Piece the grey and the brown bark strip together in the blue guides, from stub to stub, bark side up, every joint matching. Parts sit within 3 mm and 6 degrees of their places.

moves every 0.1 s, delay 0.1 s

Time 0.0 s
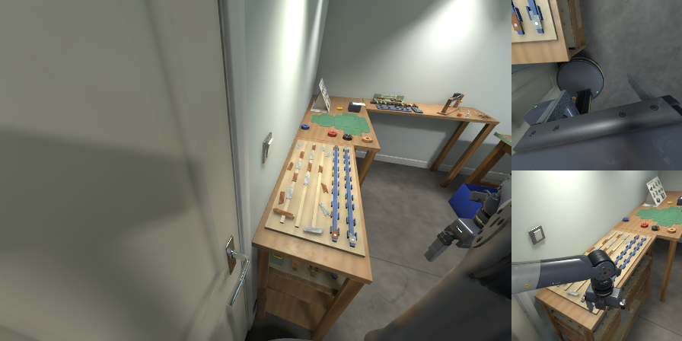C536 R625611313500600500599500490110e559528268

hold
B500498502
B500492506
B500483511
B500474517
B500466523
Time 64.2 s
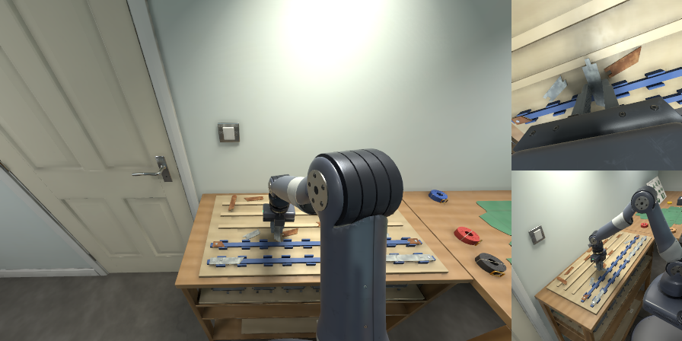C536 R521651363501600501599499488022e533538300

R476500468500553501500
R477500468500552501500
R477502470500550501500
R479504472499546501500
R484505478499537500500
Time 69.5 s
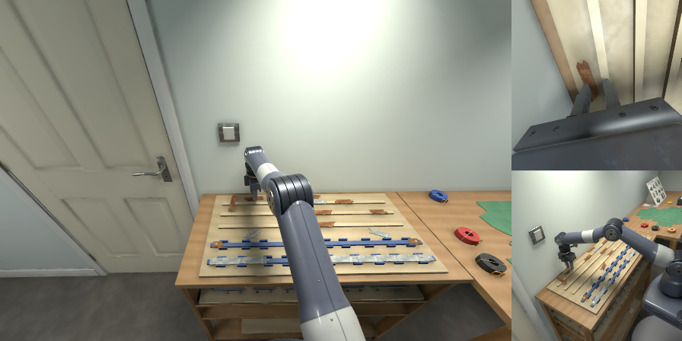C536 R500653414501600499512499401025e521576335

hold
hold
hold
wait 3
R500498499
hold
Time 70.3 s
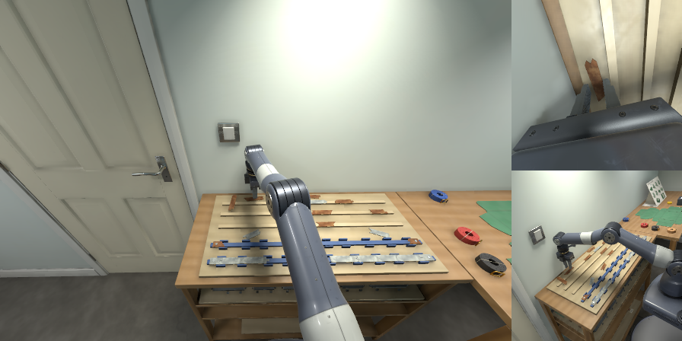C536 R500653417501600500512500401025e521579337

hold
hold
R500503499
R500507499500499501500
R500511499
R500511498
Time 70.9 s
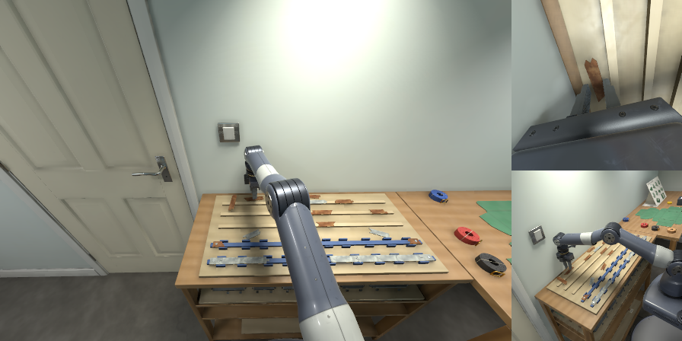C536 R500654417501600500513500401025e521580337

R500510498
R501507499
R501504499
R501501499
hold
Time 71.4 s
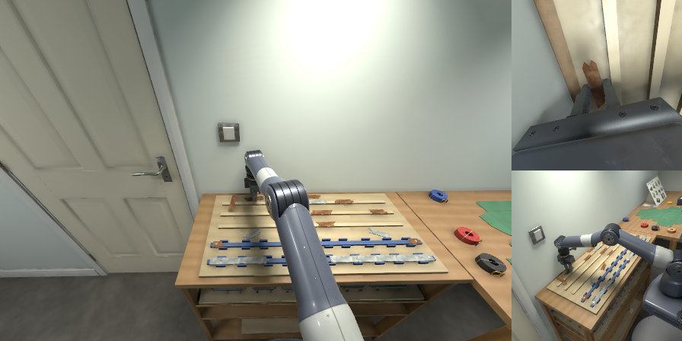C536 R500659417500600500513500401025e521582337

hold
R501500499500500500490
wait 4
R500500499500500500504
hold
hold
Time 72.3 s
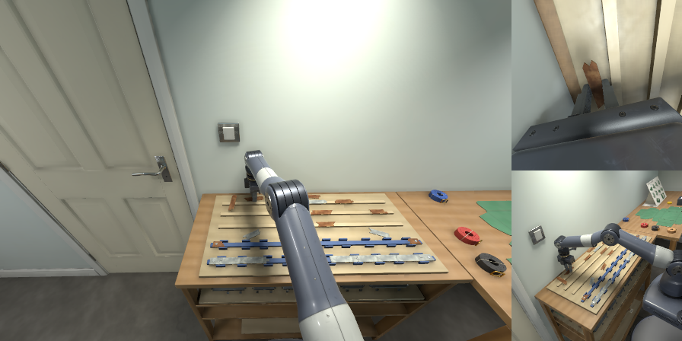C536 R499659417500600500513500401022e521582337

hold
R501500499
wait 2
R501494499
R501489499
R500483497
R499481492
R496484483500501500500
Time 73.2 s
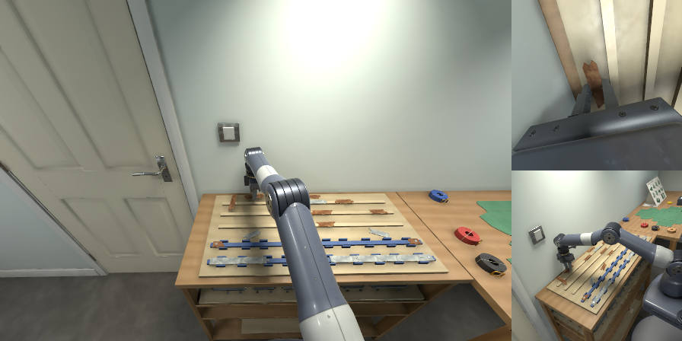C536 R499655416500600500513500401022e521580337

R493489472500502500500
R489494460500502500500
R487497450500503500500
R485499443500503500500
R485499441500503500500
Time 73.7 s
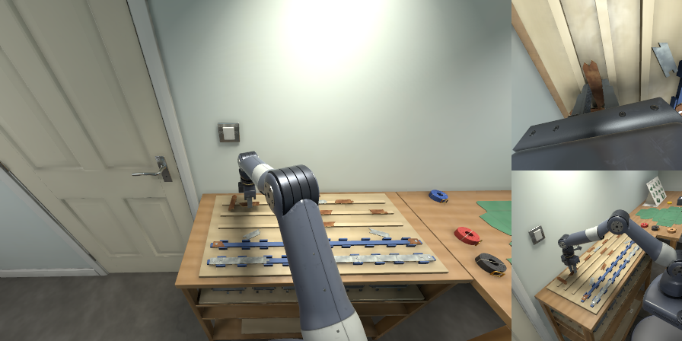C536 R494651396501600501509501400022e519562325

R485499441499503500500
R485500441499503500500
R485502443499503500500
R487503448499503500500
R490504458
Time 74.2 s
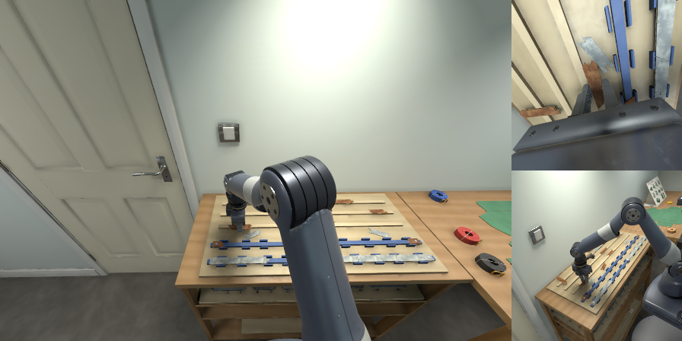C536 R485652366501600500504500400022e517545307

R493504470500501500500
R496503481500501500500
R498502490
R499501495
hold
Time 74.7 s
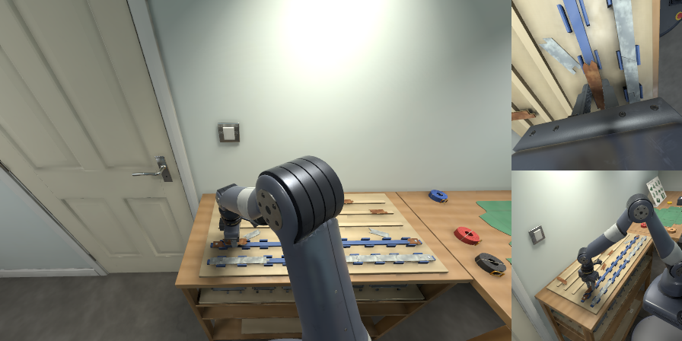C536 R482654354501600500502500400022e516541300

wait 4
R502500500
hold
hold
hold
R500502500
R500505500
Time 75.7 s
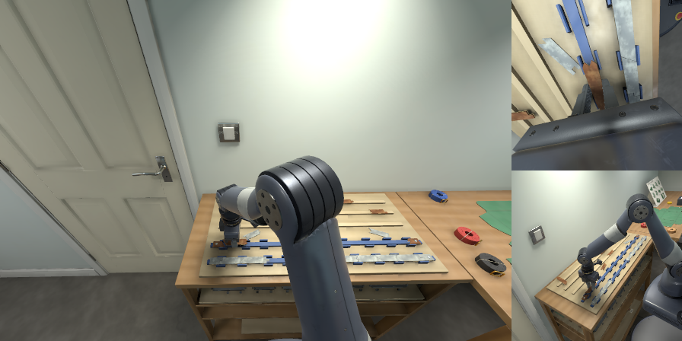C536 R482654354501600500502500400022e516541300

R500505500
R501503499
R501503499
R501503499
R500501499
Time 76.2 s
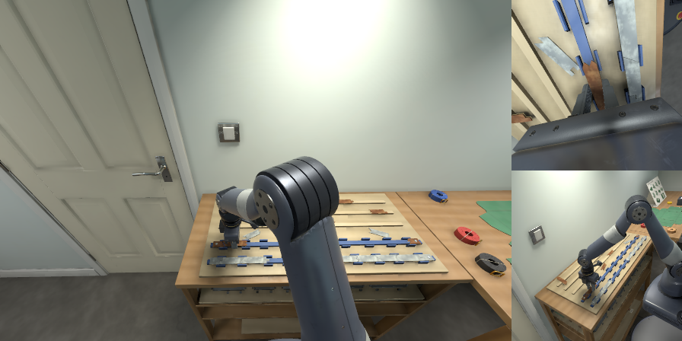C536 R482657354501600500502500400022e515542301

R499500499
R499501500
R500502500500500500510
R501501499500500500508
hold
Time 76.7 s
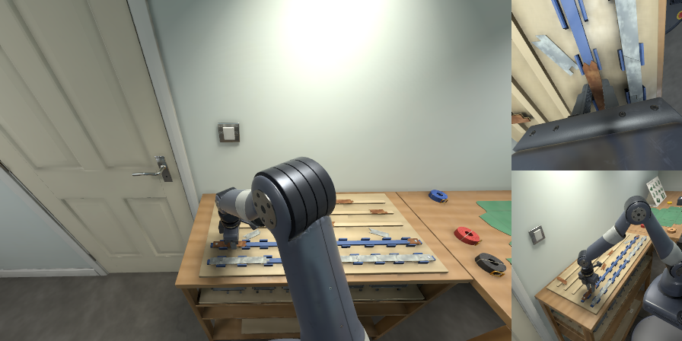C536 R481657354501600500502500400024e514543302

hold
R501499500
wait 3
R501495499
R501491499
R504488501500498501500
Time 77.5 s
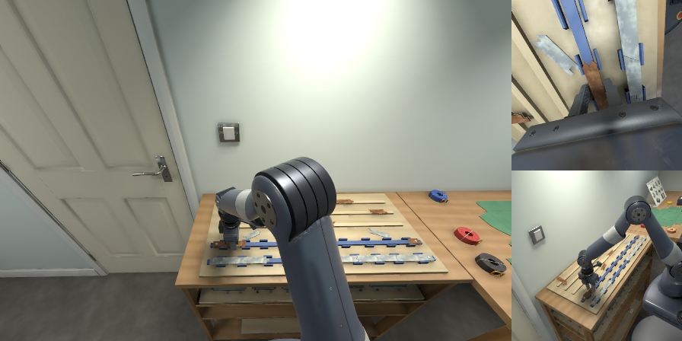C536 R482657354501600500502500400030e514543301

R508487504500495501500
R518488512500486500500
R527493518500478500500
R531498521500475500500
R530502519500477500500
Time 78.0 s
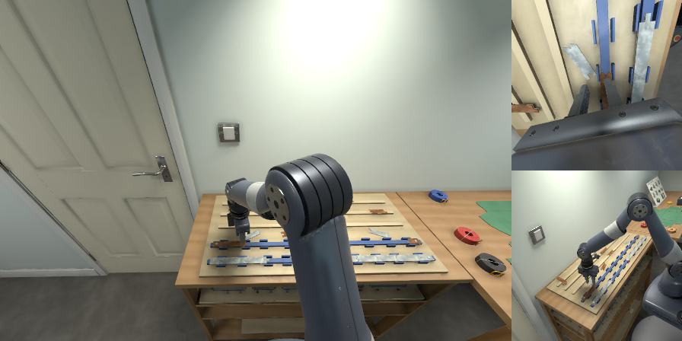C536 R490652360500600500526500404030e519541301

R521504513500484500500
R512503508500491500500
R505501503500496500500
hold
R501499499
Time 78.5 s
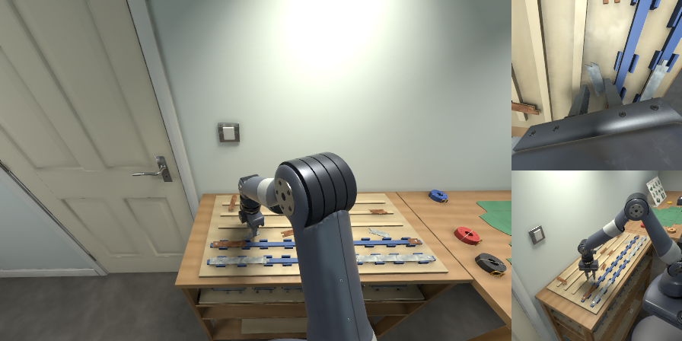C536 R498653365500600500546500411030e523542305

hold
R501500499
R501503499
R501507499
R500510499
R500511499500499500500
R501509499
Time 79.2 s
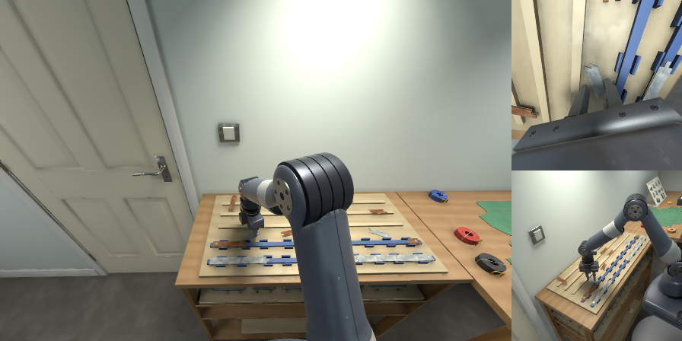C536 R498656365500600500546500411030e522543306

R501507499
R501504499
R501502499
hold
R501500499500500500485
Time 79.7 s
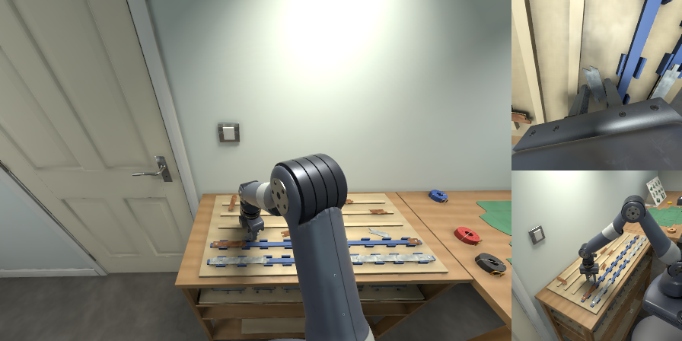C536 R498660365500600500547500412031e521545308

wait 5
R501500499500500500504
hold
hold
hold
hold
R501495499
R501490499
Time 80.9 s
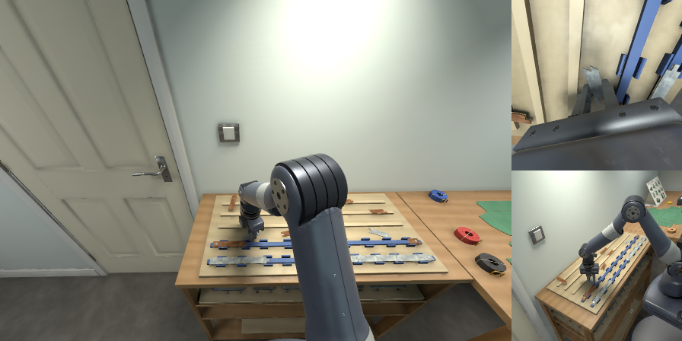C536 R498660365500600500547500412022e521545308

R502484498500501500500
R504482495500503500500
R510484488500506500500
R517490480500510500500
R526495472500514500500
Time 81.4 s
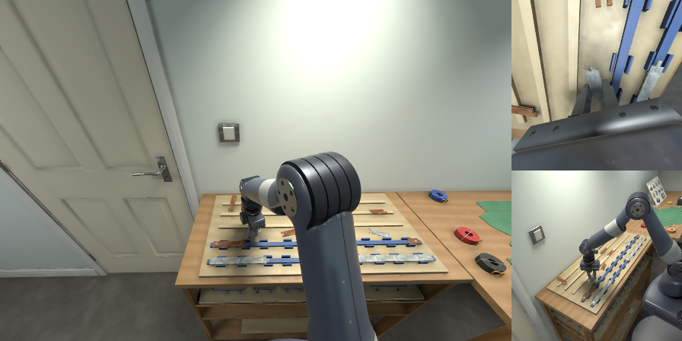C536 R500653363501600500543499409022e524541303

R532498465500518500500
R533501462500519500500
R532503464500518500500
R526504470500515500500
R519504478500511499500
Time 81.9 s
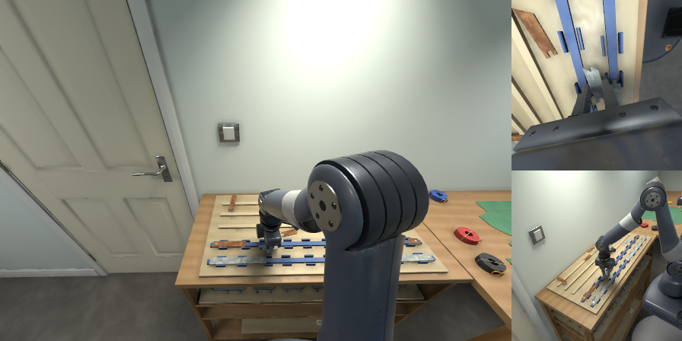C536 R515652345500600500513500401022e532533291

R512503487500506499500
R507502493500503500500
R503501497
hold
hold
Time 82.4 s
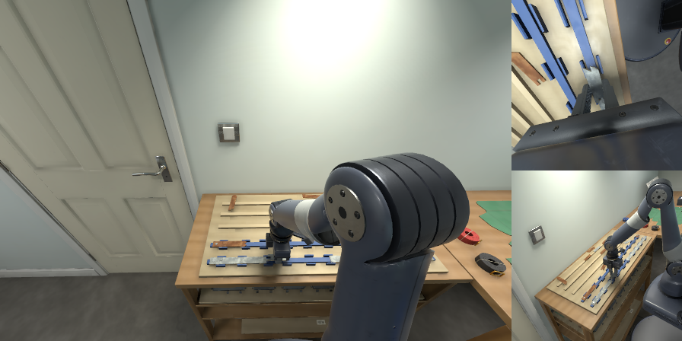C536 R521654339500600500501500400022e535531287

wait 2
R500503499
R500505499500500501500
R500505499
R501504499
R501504500
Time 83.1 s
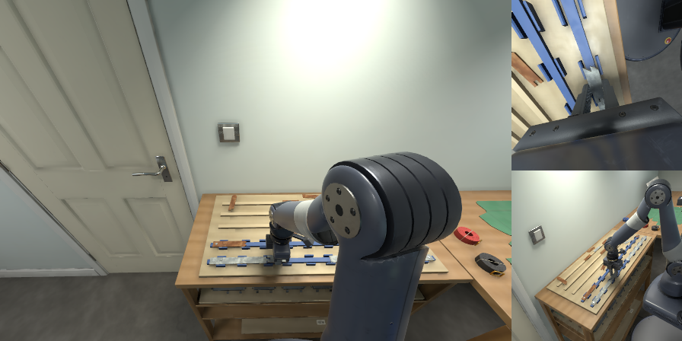C536 R521656338500600500501500400022e534532288

R500503500
R499502500
R498501499
R499501500
R500501500
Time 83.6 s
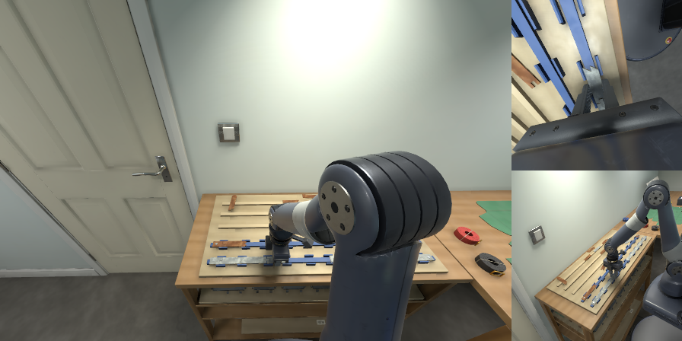C536 R520658338500600500501500400022e534532289

hold
hold
R501501500500500500510
R501501500500500500508
hold
R500500499
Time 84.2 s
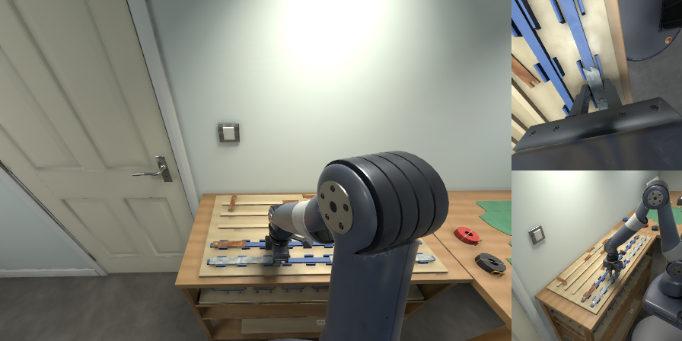C536 R520658338500600500501500400030e534532290

hold
hold
hold
R501495500
R501491500
R502487502
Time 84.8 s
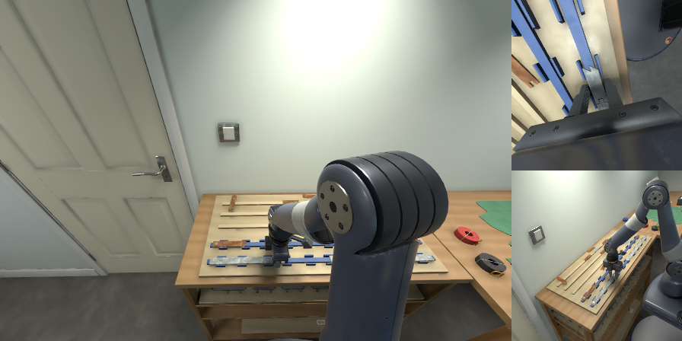C536 R520657338500600500501500400030e534532289

R503487506
R506489517
R510492530
R516496545
R520499556
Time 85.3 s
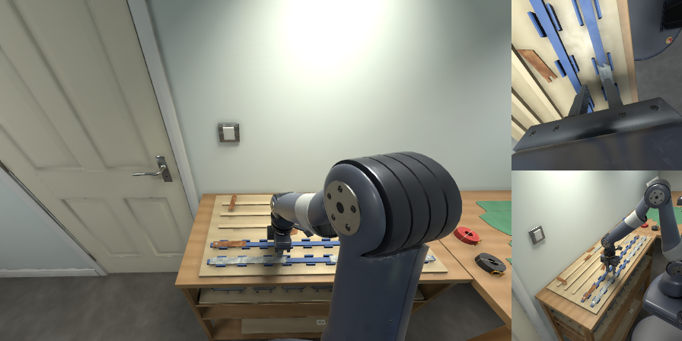C536 R522652346500600500501500400030e535532290

R521500561
R522500564
R522500564501500499500
R522500564
R521499561
